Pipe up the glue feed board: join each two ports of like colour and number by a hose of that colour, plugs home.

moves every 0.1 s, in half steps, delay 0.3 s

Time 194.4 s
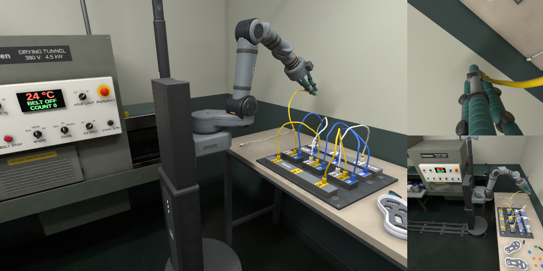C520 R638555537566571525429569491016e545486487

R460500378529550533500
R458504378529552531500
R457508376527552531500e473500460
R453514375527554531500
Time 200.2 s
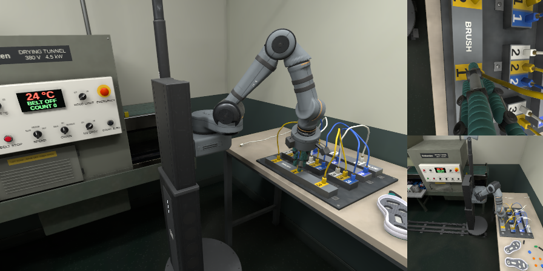C520 R597619464512592537529461588023e562500445

R496396457495462493500e438476503
R496390453497462492500
R498388454499466492500
R500392456501468494500
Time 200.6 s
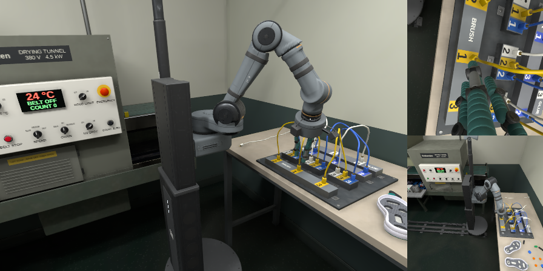C520 R597603457509593535507464593030e552494447

R501398464503466494500
R499402470503460494500
R491416485501450494500
R484436505497440494500
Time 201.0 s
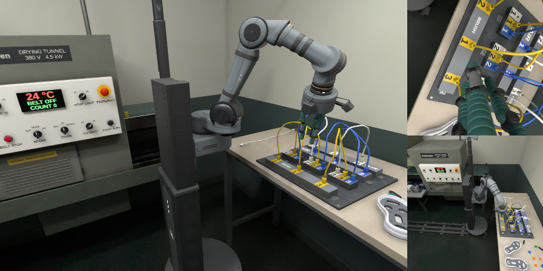C520 R596579448506593535482466592029e542490447

R478460526494434495500
R474480542494430497500
R473496552496430500500
R471510556498430502500
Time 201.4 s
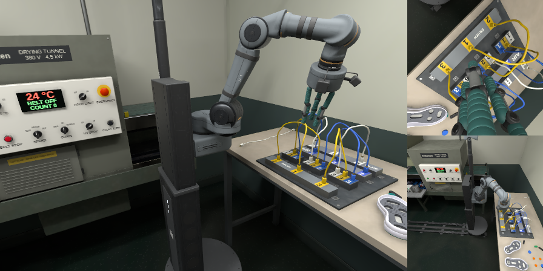C520 R593563446497594534446470579029e542491446

R469520559500432504500
R466526563500432504500e504498528
R466530567501434506500
R466532569505434508500
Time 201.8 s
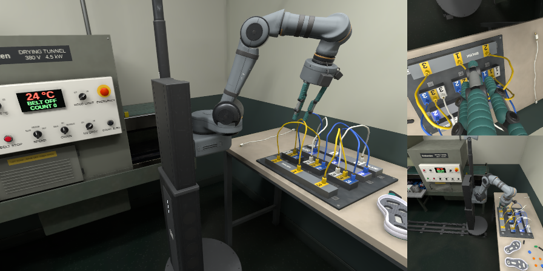C520 R587563457482595525414473543029e543490452

R468534571507434509500
R472534572509434509500
R471532574511434511500
R471532574513436511500
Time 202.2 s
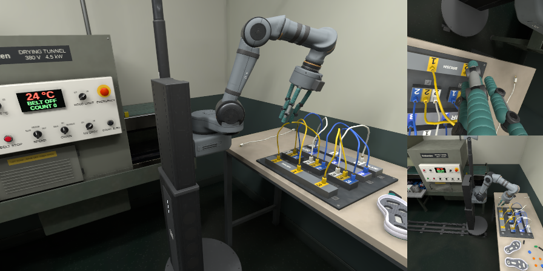C520 R579569471468594514405468496030e545489459

R473532576517436512500
R475532576519438514500
R477530576519438514500
R479530578521438514500
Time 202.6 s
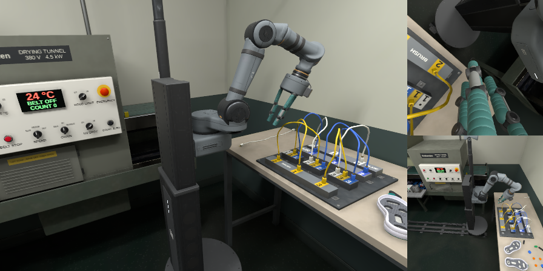C520 R573577487456590502423463449029e551490469

R481530581523440514500
R483530579525440516500
R485528579525440518500e536534573
R487528579526442518500
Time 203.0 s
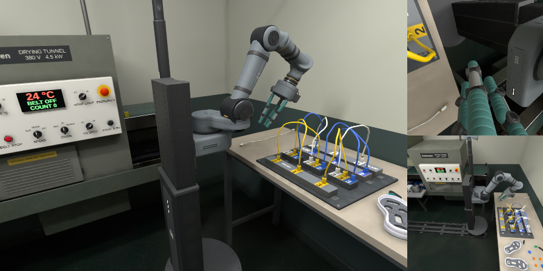C520 R568583504448585491460467415029e559493482

R487528579528442519500
R489528581528442519500
R493528582528442519500
R493528578530444521500
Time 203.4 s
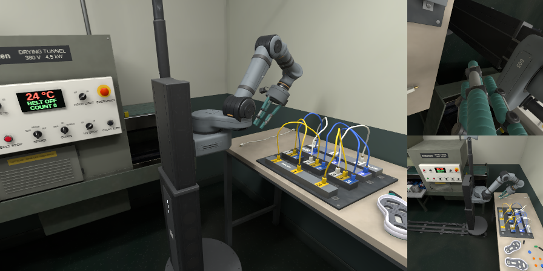C520 R564590521442580481506481402030e567500499

R493528576530446525500
R493526576530446525500
R497528576532446527500
R498528574532446527500
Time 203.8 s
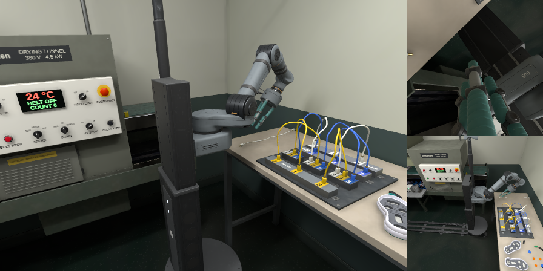C520 R562596538440575472548506413029e572509518

R500528570532448527500
R504526567532448529500
R509526563532448529500
R509526559530450529500
